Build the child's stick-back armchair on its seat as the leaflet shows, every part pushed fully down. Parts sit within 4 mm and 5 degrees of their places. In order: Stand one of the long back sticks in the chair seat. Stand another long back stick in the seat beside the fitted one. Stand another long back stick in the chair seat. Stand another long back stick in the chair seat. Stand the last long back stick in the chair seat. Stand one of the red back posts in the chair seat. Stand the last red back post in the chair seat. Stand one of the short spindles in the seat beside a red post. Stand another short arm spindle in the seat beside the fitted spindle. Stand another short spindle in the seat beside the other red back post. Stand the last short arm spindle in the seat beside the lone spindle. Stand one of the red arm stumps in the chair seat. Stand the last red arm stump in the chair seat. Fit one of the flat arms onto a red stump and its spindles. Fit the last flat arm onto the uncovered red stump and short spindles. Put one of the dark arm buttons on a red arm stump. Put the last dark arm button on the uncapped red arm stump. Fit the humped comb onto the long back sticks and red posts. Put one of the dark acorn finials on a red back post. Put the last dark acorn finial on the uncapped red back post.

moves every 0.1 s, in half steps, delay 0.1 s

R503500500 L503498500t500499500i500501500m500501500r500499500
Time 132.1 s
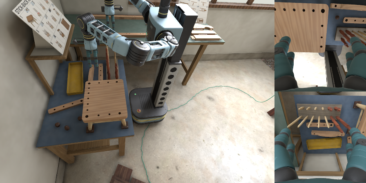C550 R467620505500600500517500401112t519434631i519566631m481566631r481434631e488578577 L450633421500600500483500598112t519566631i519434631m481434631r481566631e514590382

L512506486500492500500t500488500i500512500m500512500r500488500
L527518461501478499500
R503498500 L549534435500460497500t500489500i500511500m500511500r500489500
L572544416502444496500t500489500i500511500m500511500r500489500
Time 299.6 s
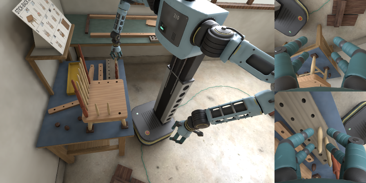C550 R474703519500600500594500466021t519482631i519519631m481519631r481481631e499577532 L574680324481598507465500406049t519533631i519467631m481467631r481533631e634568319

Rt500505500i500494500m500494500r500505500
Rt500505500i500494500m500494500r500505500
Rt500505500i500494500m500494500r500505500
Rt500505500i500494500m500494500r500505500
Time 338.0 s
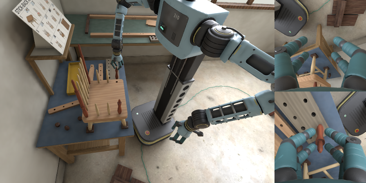C550 R480698480500600500594500465015t519484631i519515631m481517631r481483631e492581524 L574680324481598507465500406049t519533631i519467631m481467631r481533631e634568319

Rt500506500i500494500m500495500r500505500
Rt500506500i500494500m500495500r500505500
Rt500506500i500494500m500500499r500500499
Rt500502499i500495498m500495498r500505498
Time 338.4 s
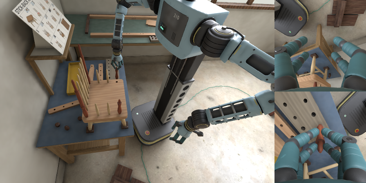C550 R480698480500600500594500465001t519492631i519509631m481513632r481487632e492581524 L574680324481598507465500406049t519533631i519467631m481467631r481533631e634568319

Rt500508495i500486492m500484493r500516493
Rt500510494i500483490m500481491r500519491
Rt500503498i500495497m500491497r500509497
Rt500500499i500499499m500495499r500505499
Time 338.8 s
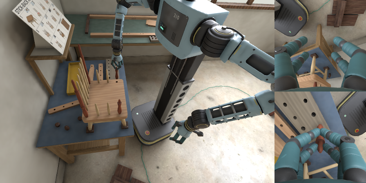C550 R479698480500600500594500465000t519494630i519505630m481512631r481488631e492581524 L574680324481598507465500406049t519533631i519467631m481467631r481533631e634568319

Ri500499499
Rm500495498r500505498
R501486501t500501500
R501462501
R502436496
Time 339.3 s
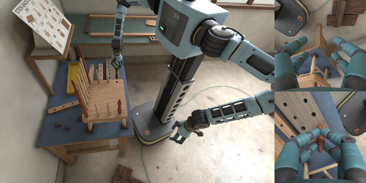C550 R479697480499600500594500465000t519493630i519506630m481512631r481487631e492581525 L574680324481598507465500406049t519533631i519467631m481467631r481533631e634568319

R505418490
R505406476t500502499i500497499
R507394458
R508384444
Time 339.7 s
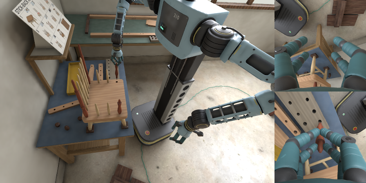C550 R480683478499600500594501465000t519493630i519506630m481512631r481487631e496576530 L574680324481598507465500406049t519533631i519467631m481467631r481533631e634568319

R508380435
R505380429
R503382427
R503388418e464486473
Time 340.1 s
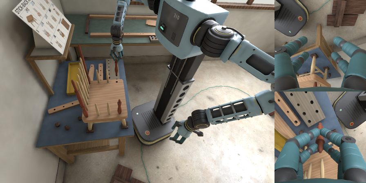C550 R481664468499600500594501465000t519493630i519506630m481512631r481487631e498571532 L574680324481598507465500406049t519533631i519467631m481467631r481533631e634568319

R503396410
R506410398
R510428387
R517452383
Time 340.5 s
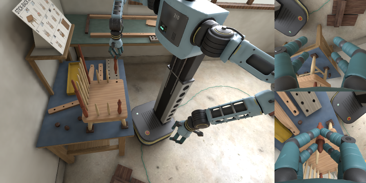C550 R481648453499600500594501465000t519493630i519506630m481512631r481487631e491569527 L574680324481598507465500406049t519533631i519467631m481467631r481533631e634568319

R519476389
R517500413
R513524447499500499500
R508532476
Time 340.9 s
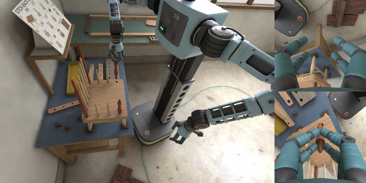C550 R484644435499600500594501465000t519493630i519506630m481512631r481487631e479571511 L574680323481598507465500406049t519533631i519467631m481467631r481533631e634568319

R504526496
hold
hold
hold
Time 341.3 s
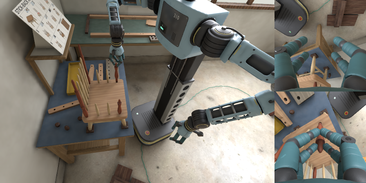C550 R484648434500600500594500465000t519493630i519506630m481512631r481487631e478574507 L574680324481598507465500406049t519533631i519467631m481467631r481533631e634568319

hold
hold
hold
hold
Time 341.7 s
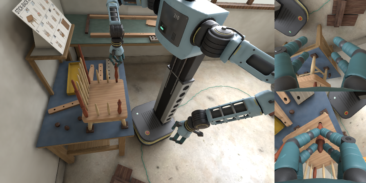C550 R484648433500600500594500465000t519493630i519506630m481512631r481487631e478574507 L574680324481598507465500406049t519533631i519467631m481467631r481533631e634568319

hold
hold
hold
hold
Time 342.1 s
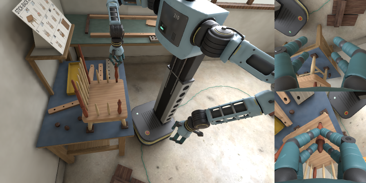C550 R484648434500600500594500465000t519493630i519506630m481512631r481487631e478574507 L574680324481598507465500406049t519533631i519467631m481467631r481533631e634568319

R500504500
R500508500
R500508500
R500506500
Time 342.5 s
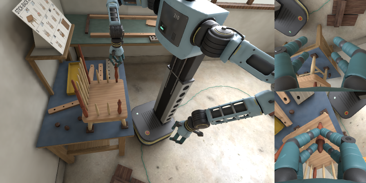C550 R484649433500600500594500465000t519493630i519506630m481512631r481487631e478574507 L574680324481598507465500406049t519533631i519467631m481467631r481533631e634568319

R500506500
R501506501
hold
R501504501
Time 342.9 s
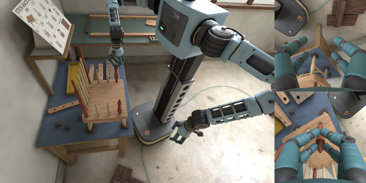C550 R484650433500600500594500465000t519493630i519506630m481512631r481487631e478575507 L574680324481598507465500406049t519533631i519467631m481467631r481533631e634568319

R501504501
R501504501
hold
R501502501
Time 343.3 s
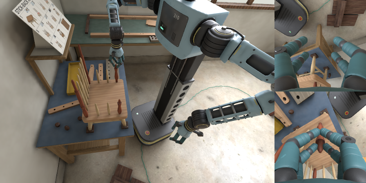C550 R484651433500600500594500465000t519493630i519506630m481512631r481487631e478575507 L574680324481598507465500406049t519533631i519467631m481467631r481533631e634568319

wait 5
R503498503
hold
hold
hold
R501508504
R501518504
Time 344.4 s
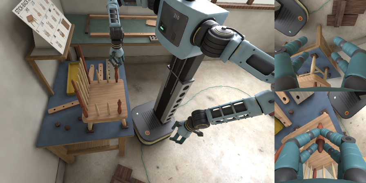C550 R484651433500600500594500465000t519493630i519506630m481512631r481487631e478575507 L574680324481598507465500406049t519533631i519467631m481467631r481533631e634568319

R501526504
R501528504e497504491
R501520504e499504493
R501510501e497498494
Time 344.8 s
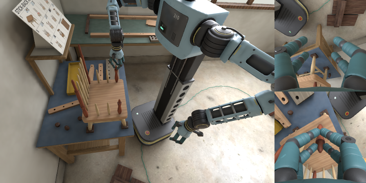C550 R484655434500600500594500465000t519493630i519506630m481512631r481487631e478576506 L574680324481598507465500406049t519533631i519467631m481467631r481533631e634568319

Re499498499
hold
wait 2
Rt500501500i500499499m500496498r500504498
Rt500494501i500505500m500501499r500499499
